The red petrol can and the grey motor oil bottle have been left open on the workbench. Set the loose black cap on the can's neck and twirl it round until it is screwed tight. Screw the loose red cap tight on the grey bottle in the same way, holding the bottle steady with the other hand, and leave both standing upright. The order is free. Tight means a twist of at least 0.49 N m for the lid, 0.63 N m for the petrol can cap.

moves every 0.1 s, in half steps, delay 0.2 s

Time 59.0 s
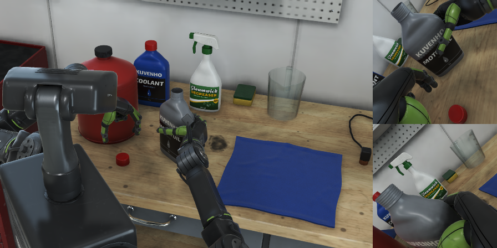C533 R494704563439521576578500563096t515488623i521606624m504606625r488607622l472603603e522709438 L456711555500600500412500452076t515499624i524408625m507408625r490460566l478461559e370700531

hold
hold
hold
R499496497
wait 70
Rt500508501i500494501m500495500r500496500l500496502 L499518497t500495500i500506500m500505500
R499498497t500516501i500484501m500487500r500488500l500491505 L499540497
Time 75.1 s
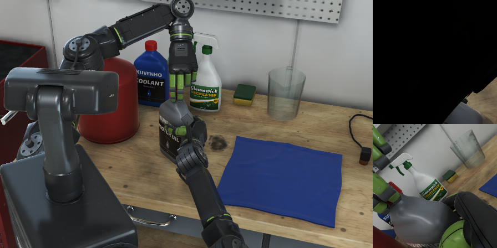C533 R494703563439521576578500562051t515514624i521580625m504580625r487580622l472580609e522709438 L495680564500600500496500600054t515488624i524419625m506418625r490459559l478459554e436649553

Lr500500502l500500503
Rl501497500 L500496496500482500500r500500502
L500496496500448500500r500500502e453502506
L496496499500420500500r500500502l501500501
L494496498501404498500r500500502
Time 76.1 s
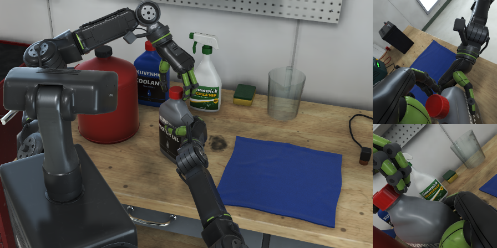C533 R494703563439521576578500562051t515514624i521580625m504580625r487580622l472579609e522709438 L495679564499600500404499529053t515487624i524419625m506419625r490460566l478461559e407655554

L500496496501398498500
L500496496501398498500e491490495
L500496496501396498500
L501496496501396498500
L501498496498396499500
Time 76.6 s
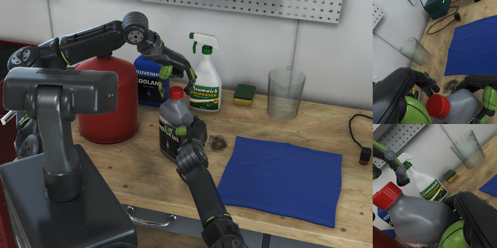C533 R494703563439521576578500562051t515514624i521580625m504580625r487581622l472579609e522709438 L494679564500600500416500446053t515487624i524419625m506419625r490460566l478461559e402655552

L501498496500396500500
L501496496500394500500
L500496496500400500500e580442487
L500498496499414502500
L499498497499436502500e554466486
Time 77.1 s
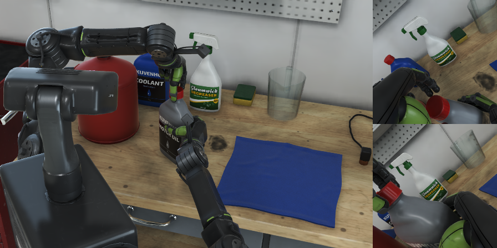C533 R494703563439521576578500562051t515514624i521580625m504580625r487581622l472579609e522709438 L495679564501600500498500400053t515487624i524419625m506419625r490460566l478461559e418640551

L499498497499468502500
Rl499497500
hold
hold
L499498497t500489500i500511500m500511500
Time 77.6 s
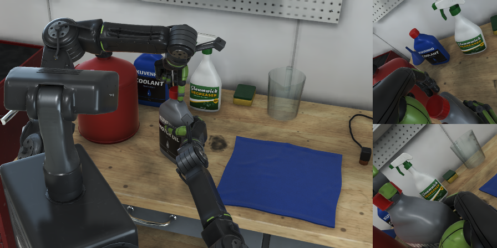C533 R494703563439521576578500562051t515514624i521580625m504580625r487581622l472579609e522709438 L495679564500600500527500404053t515487624i524419625m506419625r490460566l478461559e426635549

Rl500496501 L499500497t500488500i500512500m500512500
Lt500489500i500512500m500512500
L499500497500506500500t500501500i500505500m500505500
Rl500498500 L499500497500532500500t501487497i499506499m500506498r500500499l501500499
L500500496500564500500t502471491i498513496m499512495r500500497l501500497
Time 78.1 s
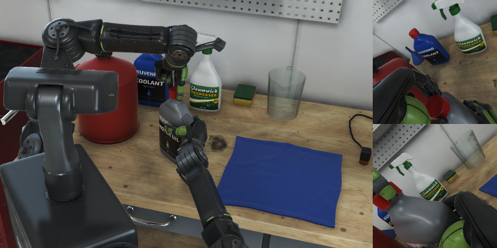C533 R494703563439521576578500562051t515514624i521580625m504580625r487580622l472579610e522709438 L495679564500600500525500403035t515479625i524430626m507430626r490460566l478461559e425636549

L498500495500584500500t504460484i497519494m499518492
L497500497500594500500r500500497l501500497e423554512
L497498497500598500500t503461484i497521493m500520492r500500497
L497498497500598500500t502461484i498522493l500500498
L497500497500598500500r500500497l500500498
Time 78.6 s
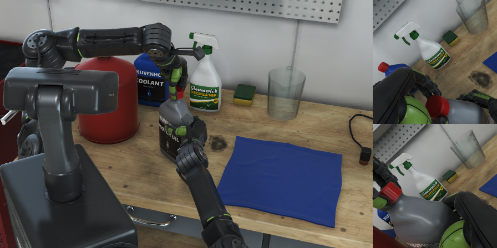C533 R494703563439521576578500562051t515514624i521580625m504580625r487581622l472580609e522709438 L495680563499600500443499418031t517476624i523431625m506430625r490460561l479461555e408648552

L497500497500598500500
L497502497500598500500t501463485i497520494m498519493r500499497l500499498
L497504497500598500500t501464486e489516500
L494506498500598500500t501465487i497519494m499518493l500499498
L496510499500598500500t501466487i497518494r499499499l500499499
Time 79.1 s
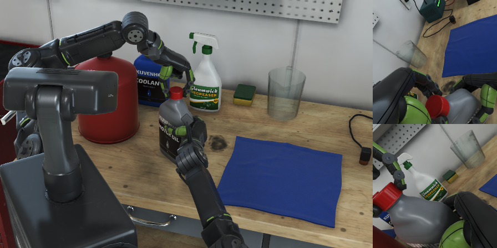C533 R494703563439521576578500562051t515514624i521580625m504580625r487581622l472580609e522709438 L494680563500600501401500486030t516476624i525431625m505430625r490460558l479460553e401658553

L496514500499594502500t501467487l500499499
L497514501499590502500t502467488i497517495r500499499l500499499e553476507
L497514501499582502500t502466487i497518494r500498499
L497514501499576504500t501462485i497520494m500519493
L498514499499574504500t498461484i497521493
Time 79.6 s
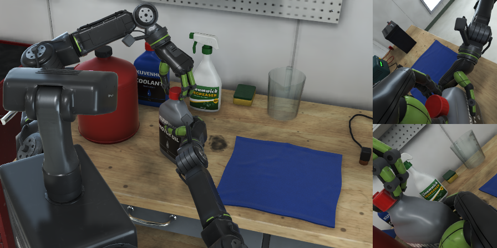C533 R494703563439521577578500562051t515514624i521580625m504580625r487581622l472579609e522709438 L494680563502600501424501565030t519477624i524431625m505431625r490458556l478458551e412653555

L498514499500570504500t495461484i497522493
L498514499500564504500t491462484m501516494
L498514499499554502500t488462484i499523493m501515494e553492496
L496512499499532502500
L494512498500514504500t483463484
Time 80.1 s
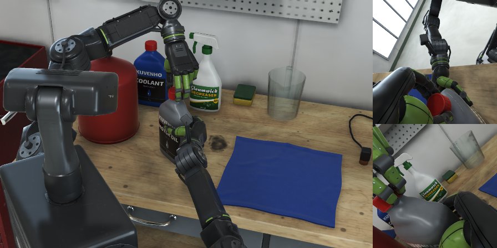C533 R494703563440521577579500562051t515513625i520579625m504580625r487580622l472579609e521709438 L495680564502600500473501596027t529475623i522430625m505435624r490457556l478458551e429650554

Lt481463484
hold
Rt500533492i500484498m500493499l501499500 Lt488469489i498517495m501510496
Rt500512499i500495500m500497500r500499500l500499500 Lt494490498i500506499m501503499
Rt500499500i500501500m500501500r500501500l500501500 L496510499t500501500i500499500m500499500
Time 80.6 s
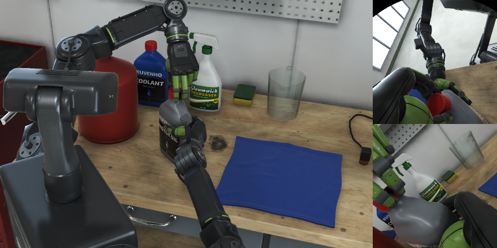C533 R494703563440521577579500561052t515513625i520579625m504580624r487580622l472578609e521710438 L495680564501600500477500597027t528475623i523430625m504435624r490457556l478458551e431649554

R501498498t500497500i500503500m500503500r500504500l500503500 Lt499503500i500497500m500497500
Rt500496499i500505500m500506500r500506500l500505500 L497506497t498505500i500496500m500495500
Rt500485499i500517500m500516501r500516500l500512499 L497486497t492517501i500484500m501481501r500502504l500501504
R500496494t500479498i500517501m500519501r500515500l500516496 L496462494503502499500t490517501i500482500m502476501r500501504l500501503
R502494488t500486499i500512500m500511500r500512500 L495440490508502495500t490512501i500490500m502482501r500502507l501502506
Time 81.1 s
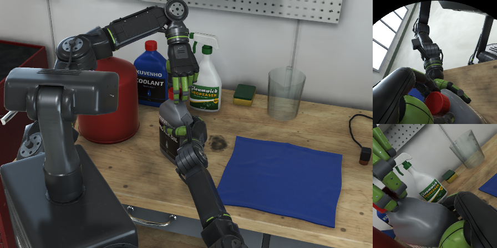C533 R494704563439521577578500562068t515505624i520587626m504588625r487588622l472586609e522709438 L495681564500600500478500598043t527482624i524422626m504426624r490458557l478459552e431649554

R510492478t500497500l500507497 L490428486514500490500t494504500i500499499m501495500l500500503
R526492465t500503501l500502499e533492474 L478432473519500483500t496501500i500502500m501502500r500501505l500500503
R538490450t500503501e544494461 L465446457522500480500i500501500r500500502l500500502
R544488439m500501500 L456462446524500481500m500502500r500500502
R548486434t500501500 L455476443521500482500
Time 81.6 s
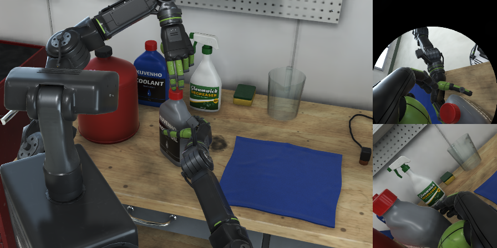C533 R499702556439521577578500562091t515493624i521599626m504599625r487600622l472598605e529709431 L491665559512598514478489597067t516494624i524412625m506412625r490460565l478460558e422645553

R549478435 L465484455516500487500l501500501e444514496
R551474438 L479492471509500493500
R547470441 L490496486503500497500l500501501
R543466446 Ll500501501
R530472458
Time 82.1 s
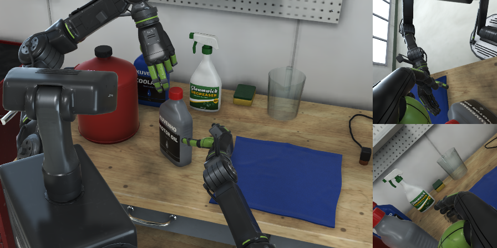C533 R513697539439521577578500562090t515494624i521599626m504600625r487600622l472598605e542706415 L483661550522594527477479595067t516494624i524412625m506413625r490460566l479461559e409648552

R517480472 L499498497500500500500
R507490488
hold
R499498497
hold
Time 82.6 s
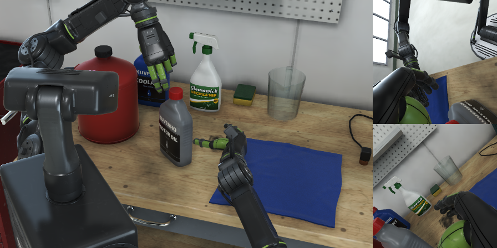C533 R518693533439521576578500562090t515494624i521599626m504600625r487600622l472598605e546702409 L483661550522594526476479595067t516494624i524412625m506413625r490460566l479461560e409648552

hold
hold
hold
hold
hold
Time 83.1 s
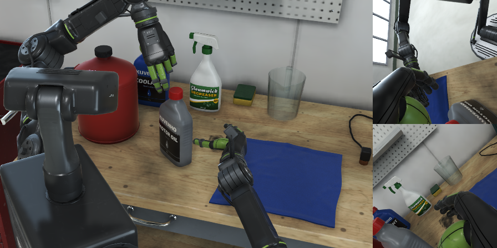C533 R517693533439521576578500562090t515494624i521599626m504600625r487600622l472598605e546702409 L483661550522594526476479595067t516494624i524412625m506413625r490460566l479461560e409648552

hold
hold
hold
hold
hold
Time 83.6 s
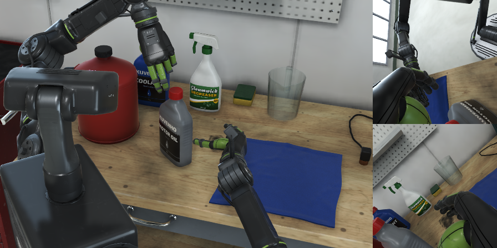C533 R517693533439521576578500562090t515494624i521599626m504600625r487600622l472598605e546702409 L483661550522594526476479595067t516494624i524412625m506413625r490460566l479461560e409648552

done
